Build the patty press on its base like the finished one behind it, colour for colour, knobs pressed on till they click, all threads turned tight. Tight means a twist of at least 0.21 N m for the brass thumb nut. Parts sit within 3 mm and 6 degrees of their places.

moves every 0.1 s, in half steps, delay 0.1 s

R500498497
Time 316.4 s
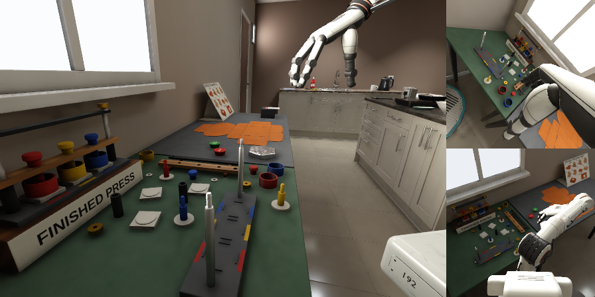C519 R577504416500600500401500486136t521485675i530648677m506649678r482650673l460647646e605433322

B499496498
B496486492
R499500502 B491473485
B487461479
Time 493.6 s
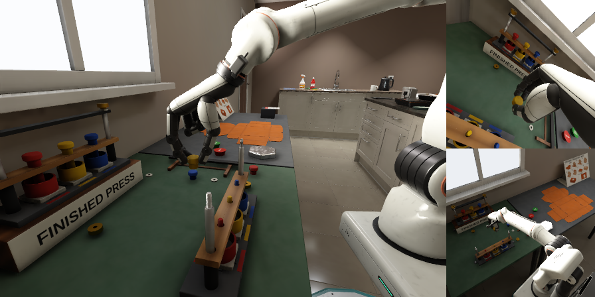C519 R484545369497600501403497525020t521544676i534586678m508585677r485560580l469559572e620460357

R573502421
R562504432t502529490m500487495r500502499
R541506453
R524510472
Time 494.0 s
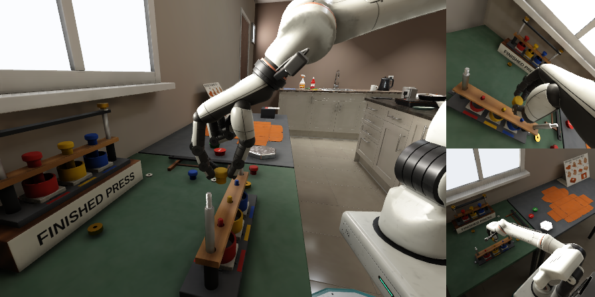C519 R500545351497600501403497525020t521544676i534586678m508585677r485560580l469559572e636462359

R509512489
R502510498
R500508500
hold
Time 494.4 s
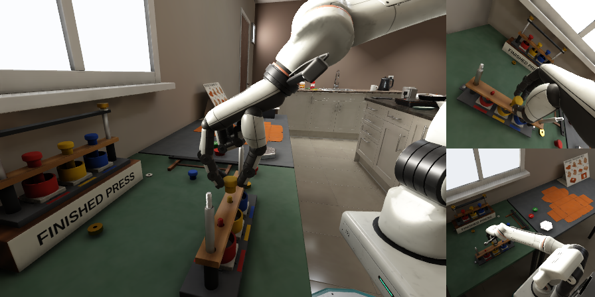C519 R503548348499600501403499525020t521544676i534586678m509586678r486561579l469559572e637463360

R500502500
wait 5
R500500502
hold
R500500502
hold
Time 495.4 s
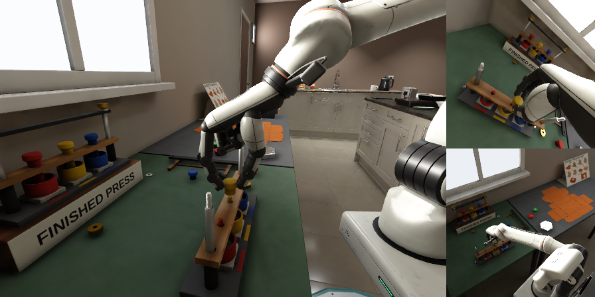C519 R503549348499600500403499525020t521544676i534586678m509586678r486561579l469559572e637462360

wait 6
R500504502
R502508502500500502500
R502512502
R502512502500500502500
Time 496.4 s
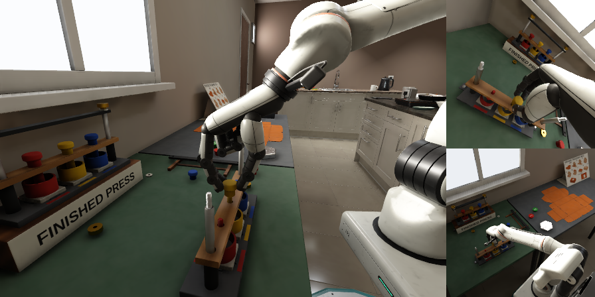C519 R503550348498600500403498525020t521544676i534586678m509586678r486561579l469559572e637462360

R500510502t503529490i496484494
R502506500
hold
hold
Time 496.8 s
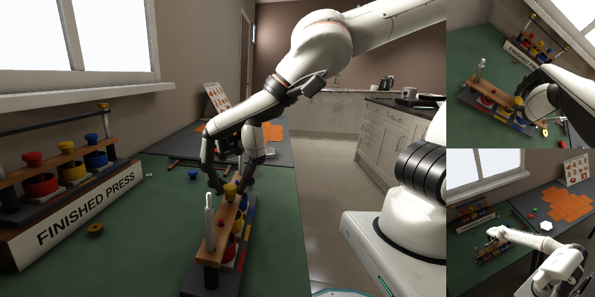C519 R503552348498600500403498525021t521544676i533586678m509585678r486561579l469559572e637462360

hold
R500502502
R500506502
R500510502
R500514500
R500518500
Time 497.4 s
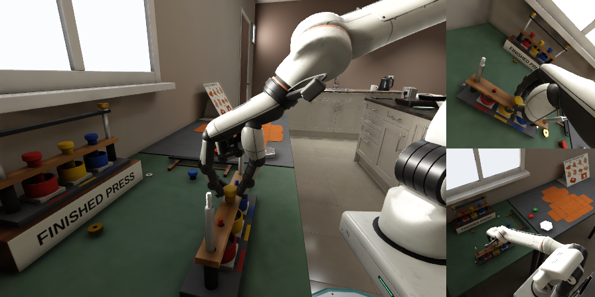C519 R503553348498600500403498525021t521544676i533586678m509585678r486561579l469559572e637462360

R502520502
R502522502
R502524502i498485495m499486494
hold
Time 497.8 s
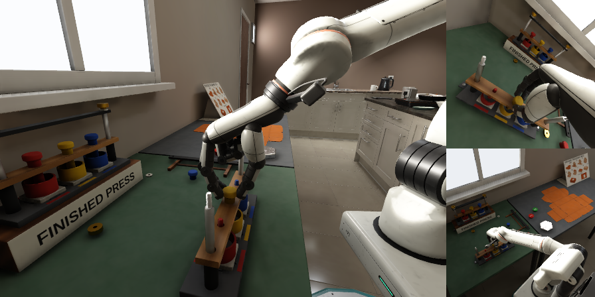C519 R503554348497600500403497525020t521544676i533586678m509585677r486561579l469559572e636462360

R502524502
hold
hold
R504516502t504532489i498484495m500486494
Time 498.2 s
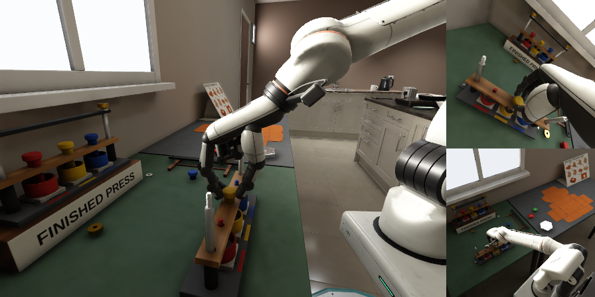C519 R503554348497600500403497525020t521544676i533586678m508585677r486561579l469559572e636462360

R504510502t504533488i498483494m500485493
R502504502t504533488i497483494m500484493
R502500500t502525492i497487496m500488495
R502500500t500509498i499496499m500496499
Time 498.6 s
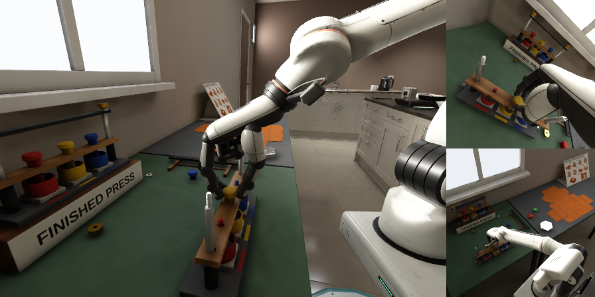C519 R503554348497600500403497525020t522544676i534586678m509585677r486561579l469559572e636462360

Rt500499500i500501500m499500500
Rt500499500i500501500m499501500
Rt500499500i500502500m500502500
Rt500498500i500502500m500502500
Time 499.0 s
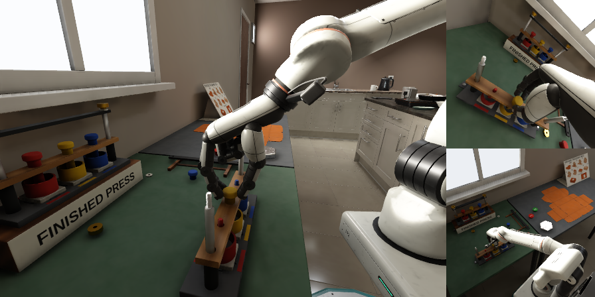C519 R503554348498600500403497525024t521542676i534588678m508587678r486561579l469559572e636462360

Rt500495500i500507500m500507500r500499502l500499502
Rt500490500i500512500m500513500
Rt500493500i500509500m501511500r500497508l501497507
Rt500497500m501505500r500498505l501498505
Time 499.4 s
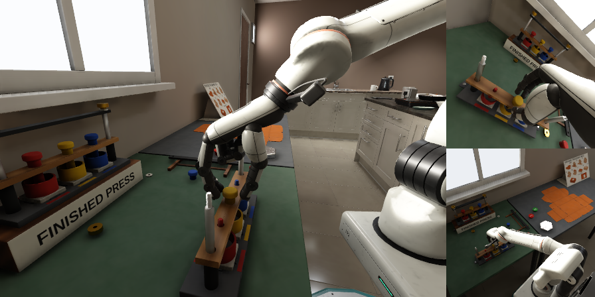C519 R503554348498600500403498525041t521535676i534598678m508597678r486560581l469558574e636462360

R500496502r500498509l502497505
R500492502r500499507l501498504
R500486504r500499507
R495478514498494500500r500500503l501500503
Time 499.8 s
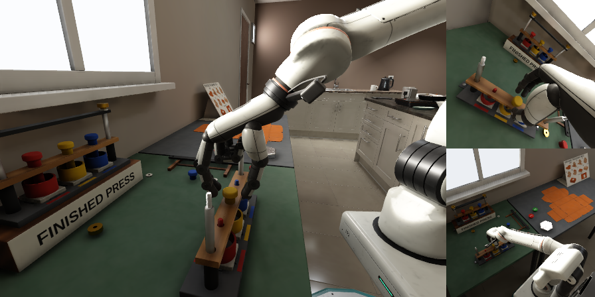C519 R503553348498600500403498525044t521534676i534600678m509599678r486557591l470554581e637462360

R490472527498488500500
R484474541496482498500l500501502
R479482549494476498500
R477486555494476498500
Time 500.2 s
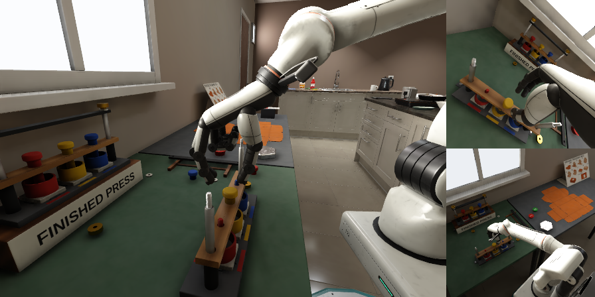C519 R501548354499600498401499514044t521534676i534600678m509599678r486557593l470555584e637462358

R477488557496476498500
R476492562496474500500
R474496562496472500500
R470496568496472500500
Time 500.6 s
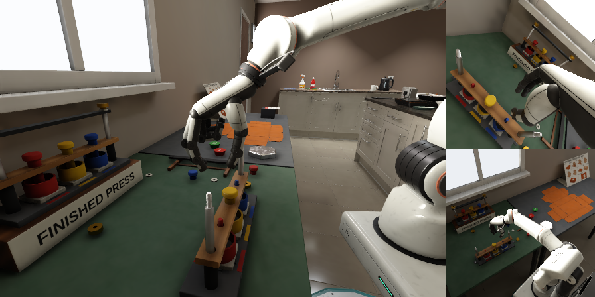C519 R495546367501600494400500495044t521534676i534600678m509599678r486557593l469555584e628461355

R465496580494468500500
R463500590494466500500
R460506597494468498500
R460516597494472498500
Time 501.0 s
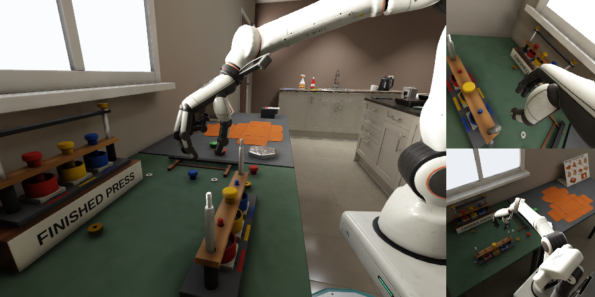C519 R488546385503600491404500470044t521534676i534600678m509599678r486557593l469555584e610461360

R460534593496480500500
R465548586498488500500
R469560578500494500500
R472564570
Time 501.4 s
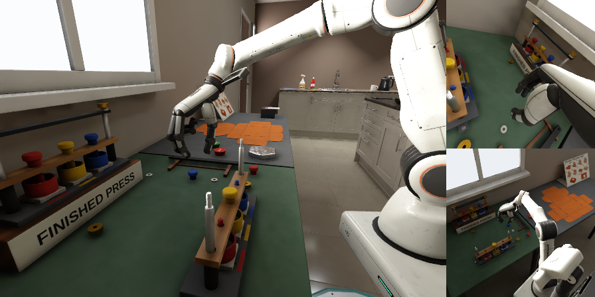C519 R480552403505599488409500458044t521534676i534600678m509599678r486557593l469555584e590467375

R477558553
R486542537
R493526518
R498516506
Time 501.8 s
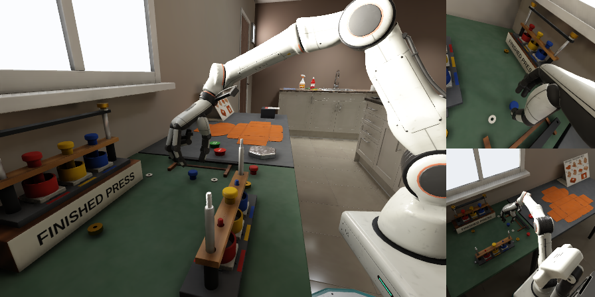C519 R475565416506599487410500457044t521534676i534600678m509599678r486557593l469555584e580473384

R502510500
R502508500
hold
R502502498
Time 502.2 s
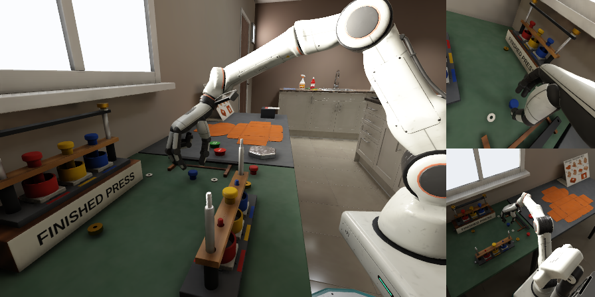C519 R475568417505599488410500457044t521534676i534600678m509599678r486557593l469555584e579474385

hold
hold
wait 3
R504496498
hold
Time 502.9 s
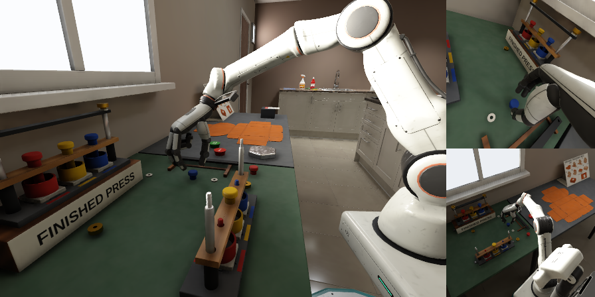C519 R475568416505599488410500457044t521534676i534600678m509599678r486557593l469555584e579474385

hold
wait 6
R502502498
R502506498
R502514500
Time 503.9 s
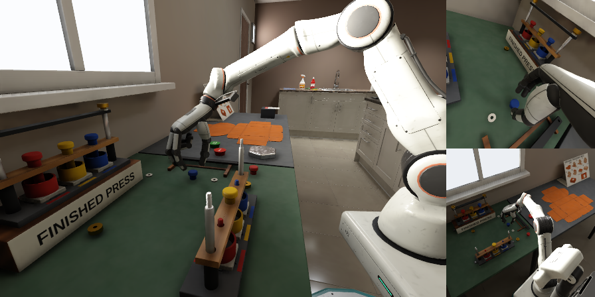C519 R475568416505599488410500457044t521534676i534600678m509599678r486557593l469555584e579474385

R502520500
R502524500
R502522498
R502516498
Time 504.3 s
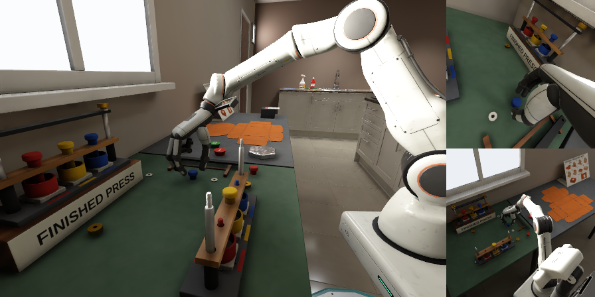C519 R475573416506599488410500457044t521534676i534600678m509599678r486557593l469555584e578475385

R502508500
R502504500
hold
hold
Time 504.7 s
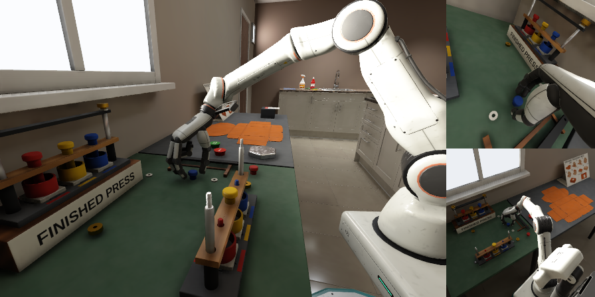C519 R475576416505599488410500457044t521534676i534600678m509599678r486557593l469555584e577475386

Rt500502500i500497500m500497500
Rt500504500i500495500m500495500
Ri500495500m500495500
Rt500503500i500494500m500495500
Rt500503500i500494500m500495500
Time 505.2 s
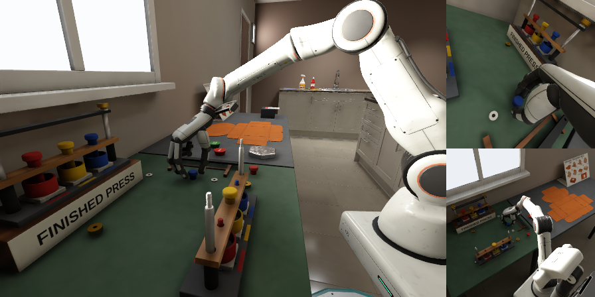C519 R475576416505599488410500457036t521537676i534595678m509594678r486557593l469555584e577475386

Rt500503500i500494500m500495500
Rt500503500i500494500m500495500
Rt500503500i500494500m500495500
Rt500504500i500494500m500495500
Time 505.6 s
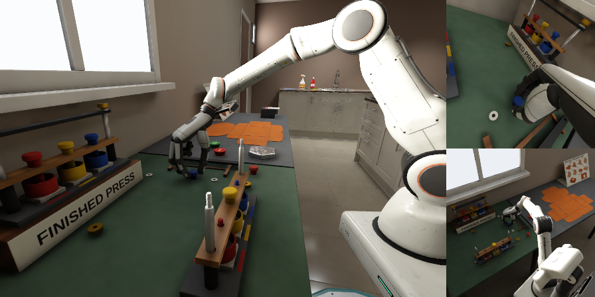C519 R475576416505599488410500457026t521540676i534587678m509588678r486557593l469555584e577475386

Rt500499500i499499500m500498500
Rt501511497i498495498m499496498r500500499l501501499
Rt502523493i498490496m499491495r500500496l501501497
Rt503532489i498485494m499487493l501501496
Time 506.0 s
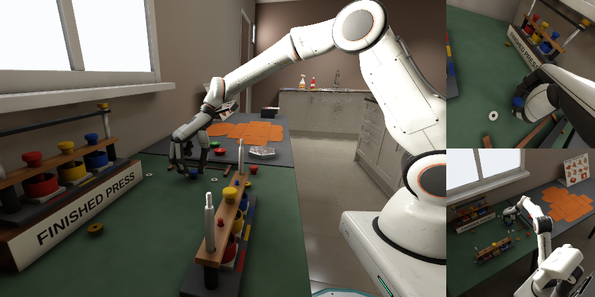C519 R475576416505599488410500457023t522541676i533585678m509585678r486557593l470556584e577475386

Rt503530490r500500496l501501496
Rt503530491i497484495m500487495r500500496l501501496
Rr500500496
Rr500501496l500501497
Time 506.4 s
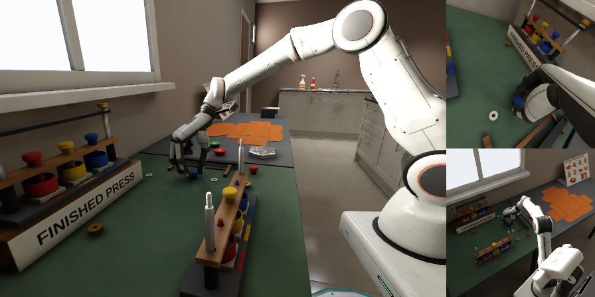C519 R475576416505599488410500457021t522543676i534585678m509585677r486557587l470557578e577475386

Rt502529490i497484494m499486494r500501496l500501497
R502492498
R502486498r499501496l500501497
R502472492
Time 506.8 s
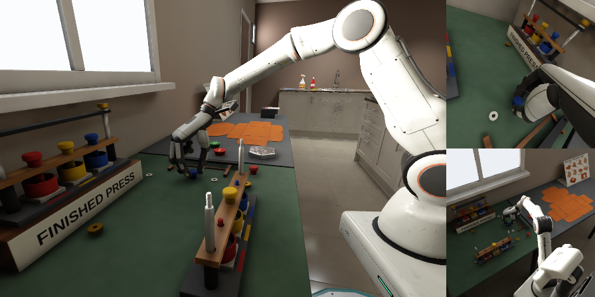C519 R475575416505599488410500457021t521543676i534585678m509585678r486558583l470558575e577475386

R501458482
R498438464r500502498l500501499
R497428446
R496420432
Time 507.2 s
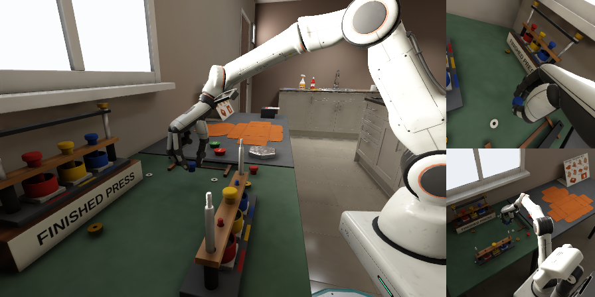C519 R474564410505599488410500457021t521543676i534585678m509585678r486560580l469559573e580473382

R497418422
R507426417
R521442415
R541462411
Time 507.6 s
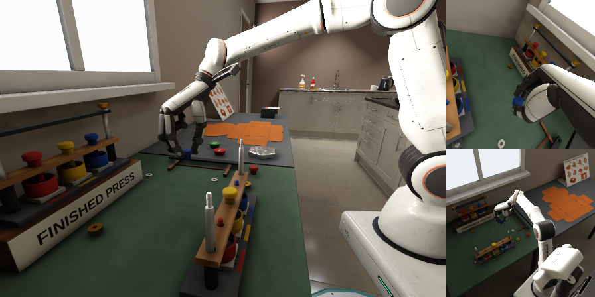C519 R474548393505599489410500457021t521543676i534585678m509585678r486560580l469560572e587467373

R554480408
R565494410
R571500415
R580502437
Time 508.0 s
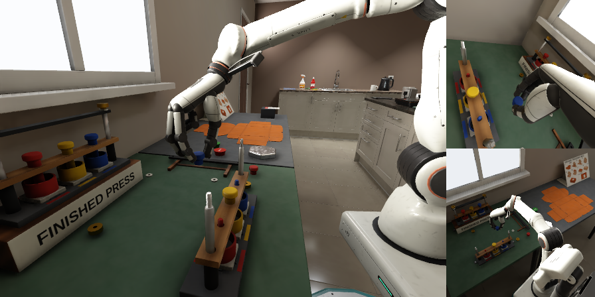C519 R486545373505599489410500457021t521543676i534585678m509585678r486560580l469560572e603462363

R588502463
R581504487
R566506502
R543508507
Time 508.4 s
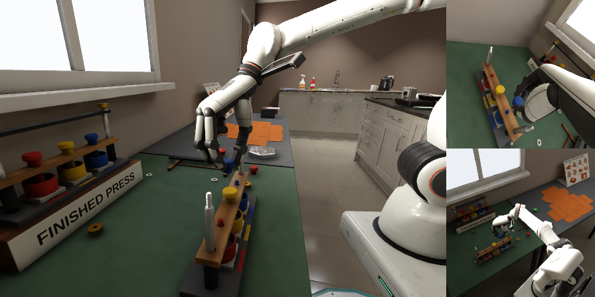C519 R504546366504599489409499458021t521543676i534585678m509585678r486560580l469560572e621460355

R520510507
R506510504
R502510502
R500506502
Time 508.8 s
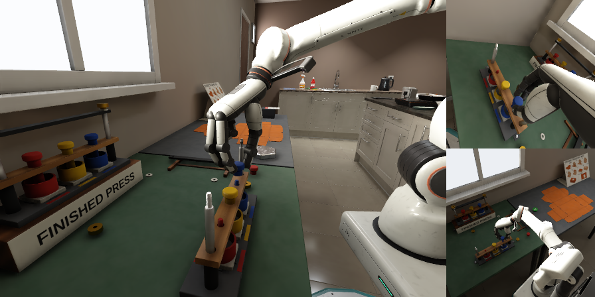C519 R508548366505599488410499457021t521543676i534585678m509585678r486560580l469560572e625461354

R500504502
hold
hold
R500498500
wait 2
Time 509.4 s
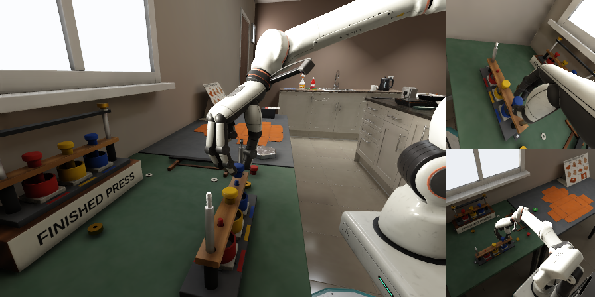C519 R508549367505599488410500457021t521543676i534585678m509585678r486560580l469560572e625461354

hold
hold
R500500502
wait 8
R500504500
R500508500
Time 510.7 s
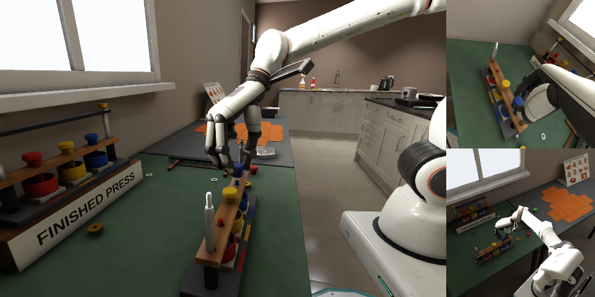C519 R508549367505599488410500457021t521543676i534585678m509585678r486560580l469560572e624461354

R500512498
R502514498
R502512500500500502500
R500506502
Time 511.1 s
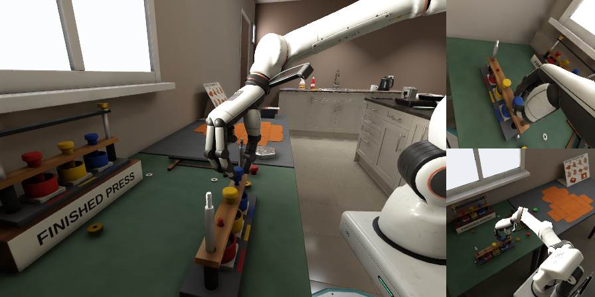C519 R508551366505599488410500457021t521543676i534585678m509585678r486560580l469560572e624460354

R500502500
hold
hold
hold
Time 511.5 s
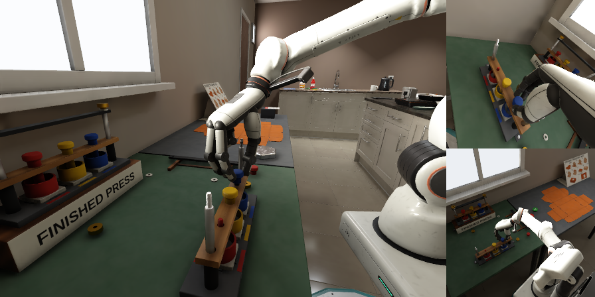C519 R508552366505599488410499457021t521543676i534585678m509585678r486560580l469560572e624460354

R502502502
R502506502
R500510500
R500514500
R500518500
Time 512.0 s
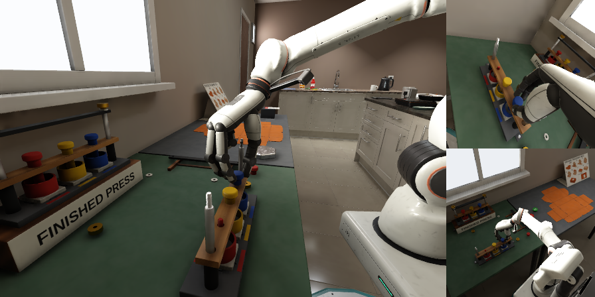C519 R508553367505599488410499457021t521543676i534585678m509585678r486560580l469560572e623460354

R502520500
R502522500
R502524500
hold
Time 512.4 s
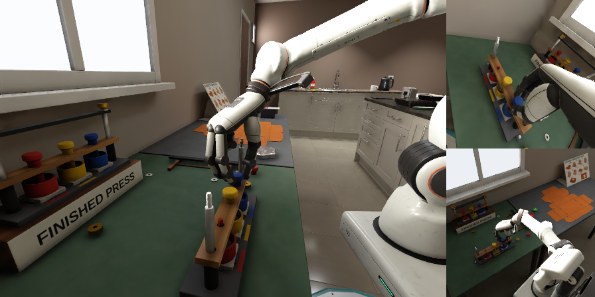C519 R507555366504599488410498457021t521542676i534584678m509585677r486560580l469560572e623460355

hold
R502516500t503533489i496483494m499485493r499501499
R502510500t503534488
R502504500
R502500502t503526492i498486495m499488495
Rt501509498i500495499m500496499
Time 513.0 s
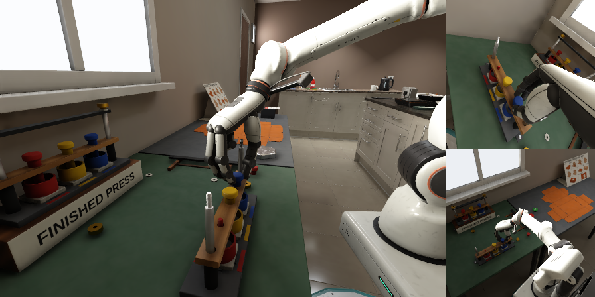C519 R508555366504599488410499457021t521543676i533585678m509585677r485561579l469560572e623461355

R500500500t500499500i500501500m500501500
Rt500499500
Rt500499500i499502500m500502500
Rt500498500i500502500m500502500
Rt500495500i500507500m500508500r500499502l500499502
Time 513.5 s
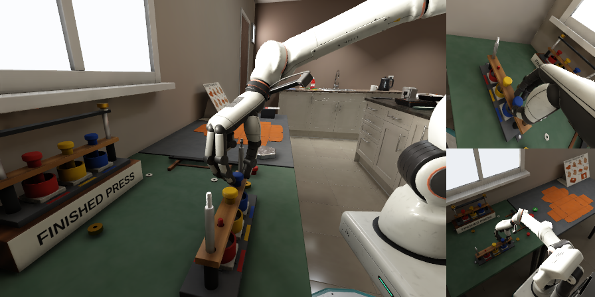C519 R507554366504599488410499457025t521540676i534587678m508586678r485561579l469560572e623460355

Rt500490500i500513499m500514500l500500504
Rt500492500i500511500m500511500r500497508l500498505
Rt500498500i500506500m500505500r500498505l502497508
R502498502r501496506l501498505
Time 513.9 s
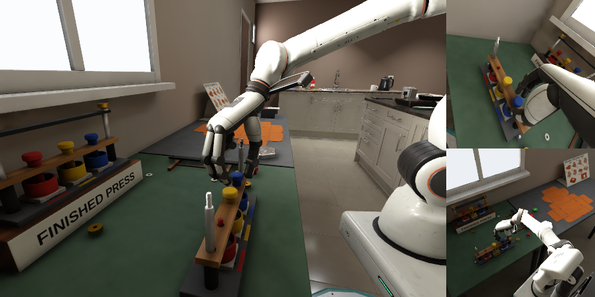C519 R508555366505599488410499457045t521532676i534598678m509599678r485559583l468559576e623460355

R502492502r501498505
R500482500l500500502
R500462500502506500500r500500503l501500502
R502442500504514500500t500501500r499501502
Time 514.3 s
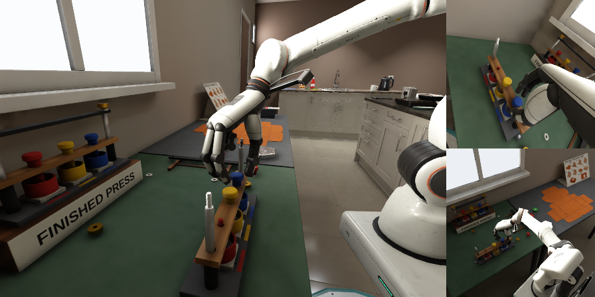C519 R508553366504599488410499457045t521533676i534599678m509599678r486556590l469557581e624460354

R506422506506524502500r499501502l501499502
R509416515508532502500r500501502
R514430537510534501500
R520452561510532499500
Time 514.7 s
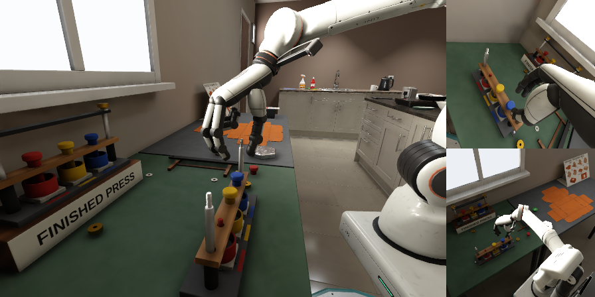C519 R508540368502600491405500470044t522534676i534599678m509599678r486556592l470556584e634462351

R527474586508526500500
R532492602506522500500
R535502610506520500500
R537508610508518500500
